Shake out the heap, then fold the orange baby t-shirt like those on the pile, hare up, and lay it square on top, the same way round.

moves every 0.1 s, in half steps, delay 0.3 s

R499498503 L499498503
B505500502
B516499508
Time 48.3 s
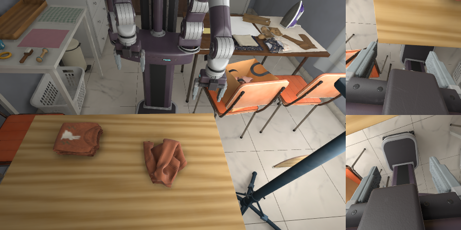C551 R461629420499600500400499504094e443534474 L543636384500600501400500505094e537544444

B531498515
B544498520
B552498524
B555498526
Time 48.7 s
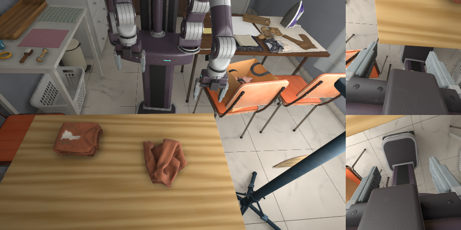C551 R462628414499600500400499502094e443534466 L545635381500600500400500503094e538544439

B553498525
R500498504 B544498521
B533498515
B518499508
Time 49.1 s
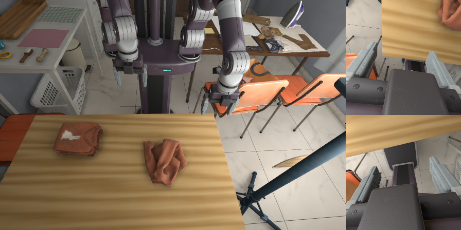C551 R467629388499600501400500495094e445534441 L552636360500600501400500496094e541544420

hold
hold
hold
hold
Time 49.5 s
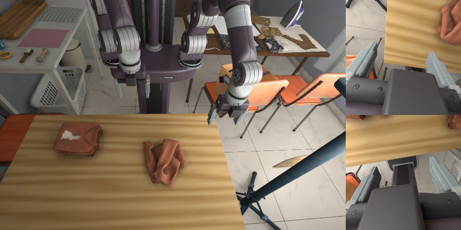C551 R470629379499600501400499492094e445533431 L556636354500600501400500493094e542544413

hold
hold
hold
hold
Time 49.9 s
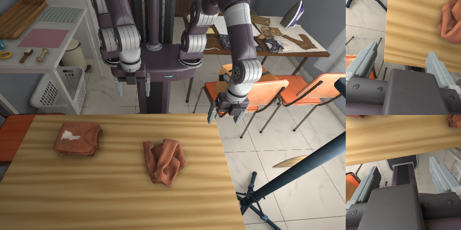C551 R470629379499600501400499492094e446534431 L556636354500600501400500493094e542544413

hold
hold
B504497500
B513489500
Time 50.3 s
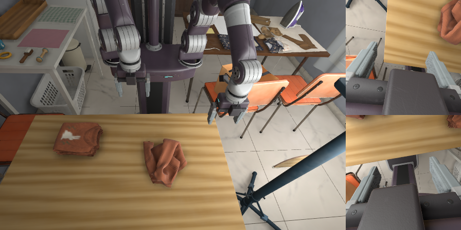C551 R470629379499600500400499492094e446534431 L556636354500600501400500493094e542544413

B524478499
B533469499
B539464498
B540464498
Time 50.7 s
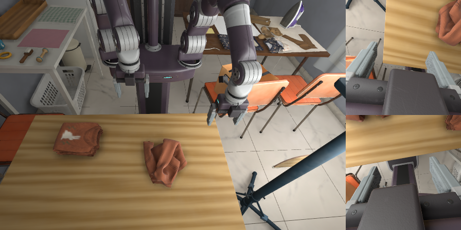C551 R465629373499600500400499492094e441534425 L551636348499600500400499493094e538544407

B535468499
B526477500
B514487500
hold
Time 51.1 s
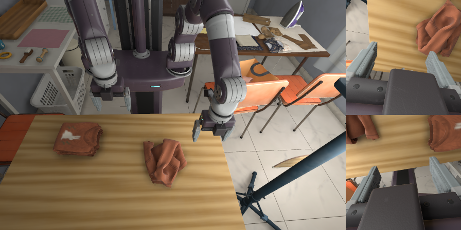C551 R451630356500600501400500492094e428534408 L537636330500600501400500493094e524544390

hold
hold
hold
hold
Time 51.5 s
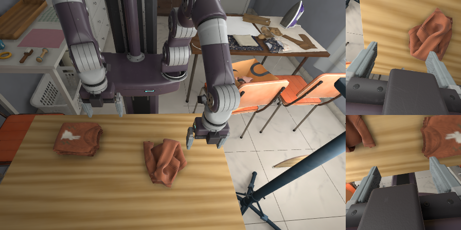C551 R449629354500600500400500492094e425533405 L535635328500600500400500493094e521544387

hold
hold
hold
hold
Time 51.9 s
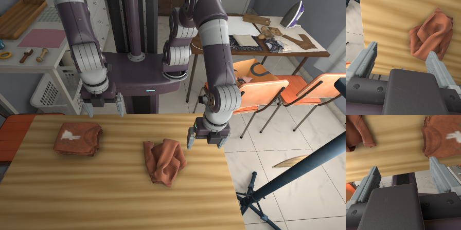C551 R449629353499600501400500492094e425534404 L534636327500600501400500493094e521544386

R500502500500500500493 L497502499500502500493
R508512489500496500500 L487516496500508500500
R516524478500490500491 L474532493500514500493
R518530473500488500500 L470540490500518500500
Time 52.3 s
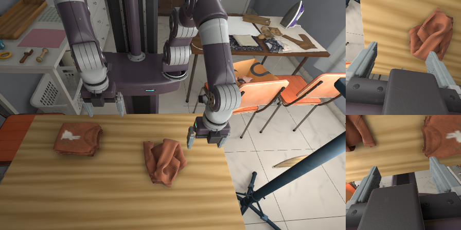C551 R449629353499600500400499492089e425534404 L534636327500600501400500494087e521544386

R519530472499488498494 L470540490500518500493
R520530474499488498500 L469538491498518501500
R520530474497488499493 L469540491498518501492
R519530472497488499500 L469540491498518501500
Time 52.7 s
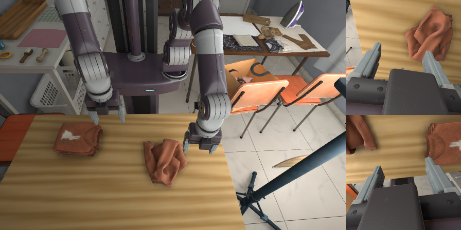C551 R453636346500600501401500484074e429537396 L528645325500600501400500507073e520548382

R519530472499488498493 L470540489497518499493
R520530474499488498500 L470540490499518498500
R520530474497488499493 L469540491500518500493
R519530472498488501500 L469540491498520501500
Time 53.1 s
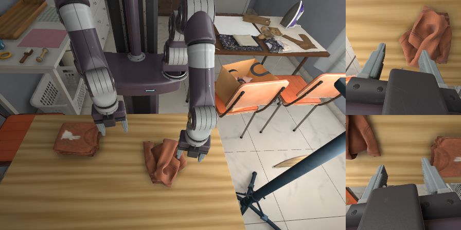C551 R458643340500600501403500475060e434541388 L522654323500600500402500521058e517552377

R519530472500488500493 L470540490498520501493
R519530472499488498500 L470540490498518501500
R519528475497490499500 L470538490500516500500
R511518486497494499500 L479522495500510500500
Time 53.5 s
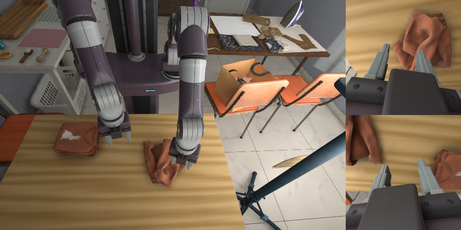C551 R462649335499600501406500467046e438547380 L516662321500600500406500533044e514557371

hold
hold
hold
hold
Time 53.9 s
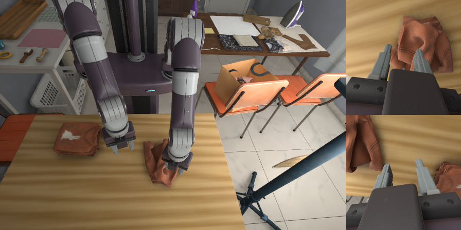C551 R464654331500600500407500463046e441550377 L512668319500600501408500540044e512561368

R500498500
hold
hold
hold
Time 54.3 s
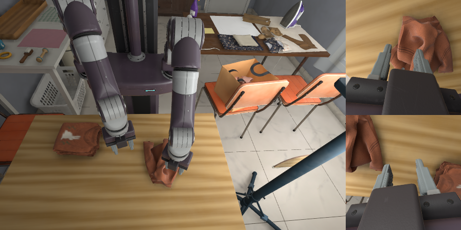C551 R464653331500600500407500463046e440550377 L512668319500600500408500540044e512561368

L500524500
L499550498
L501558497
L499552498498500501497
L500544500
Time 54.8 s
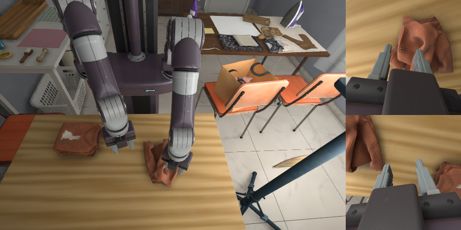C551 R464653331500600500407500463046e440550377 L512671319500600501408500540044e512564366

L500536500
L500526500
L499522503
L499518503
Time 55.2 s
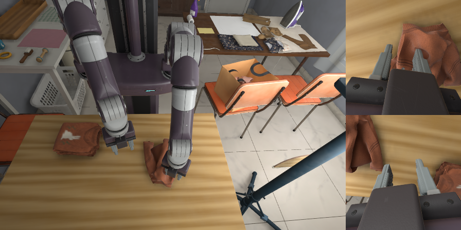C551 R464653331500600500407500463046e440550377 L512682318499600500408499540041e513571362

L499516503
L498510501
L498506501
hold
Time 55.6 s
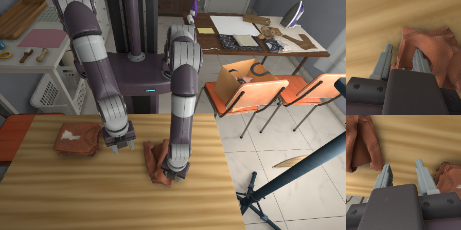C551 R464653331500600500407500463046e440550377 L512687318499600500408499540041e513574360

hold
hold
L499502503499500498495
L499500503499500498489
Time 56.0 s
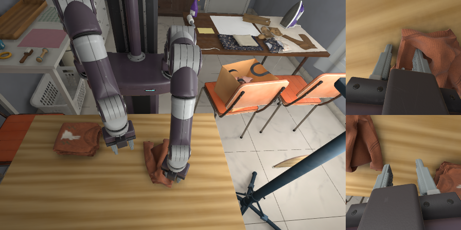C551 R464653331500600500407500463046e440550377 L512688318499600500408499540041e513575360

hold
hold
L501500502500500500493
hold
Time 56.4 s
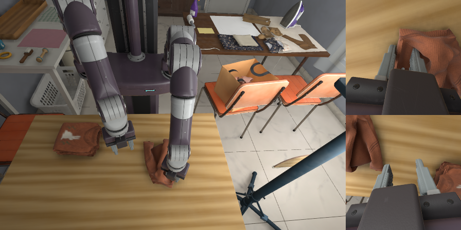C551 R464653331500600500407500463046e440550377 L512688318500600500408500540030e513574360

hold
hold
L500500500499500498494
hold
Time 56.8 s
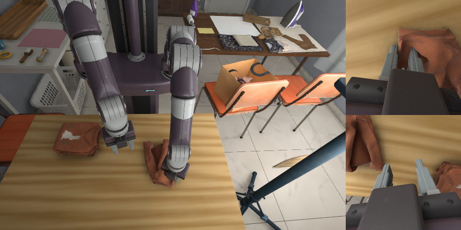C551 R464653331500600500407500463046e440550377 L512688318499600500408499540023e513575360

hold
L499502503500500500500
L499502503500500500494
hold
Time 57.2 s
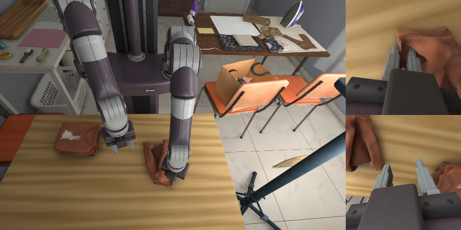C551 R464653331500600500407500463046e440550377 L512688318500600500408500540017e512575360

hold
L501500502
L501500502500500500496
hold
hold
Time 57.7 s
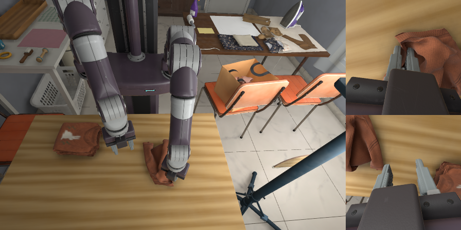C551 R464653331500600500407500463046e440550377 L512688318500600500408500540011e512575360

hold
L501502502500500500495
hold
hold
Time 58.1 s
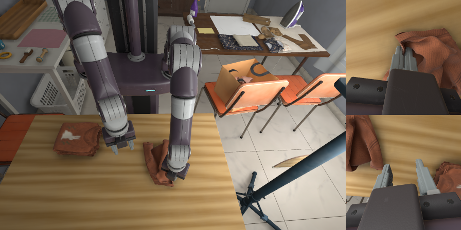C551 R464653331500600500407500463046e440550377 L512688318500600500408500540005e513575360

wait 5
R508504498 L501492502499510503500
R515510495 L503482501497520508500
R520512494 L505478502498524510500
R522514495 L505480502497524513500
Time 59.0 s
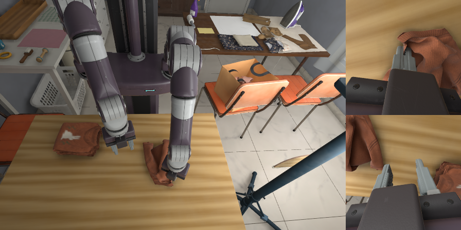C551 R465653331500600500407500463046e441550376 L512688318499600500409499541002e513574360

R526514494 L507486501496526513500
R525516492 L508488498492528515500
R527518491 L508490498490528516500
R529522492 L511490499491530518500
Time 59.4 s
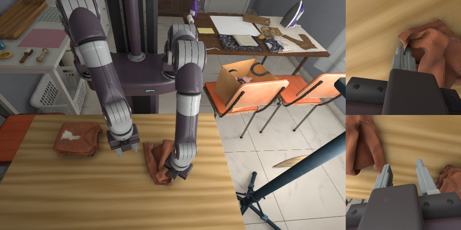C551 R470657329500600500407500463046e444554374 L513684318490599499419492559002e517572362

R531524491 L513492498491530518500
R533524490 L513492498490530516500
R537526488 L514492497490530516500
R539528489 L515494499490530516500
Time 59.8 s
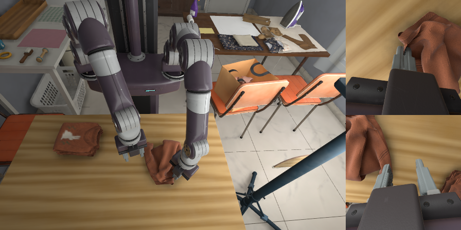C551 R476661327500600500407500463046e449559371 L515683317478597496433488573002e523572363

R541530488 L517496498490530516500
R539528489 L517496498492526515500
R523518493 L511496499496516509500
hold
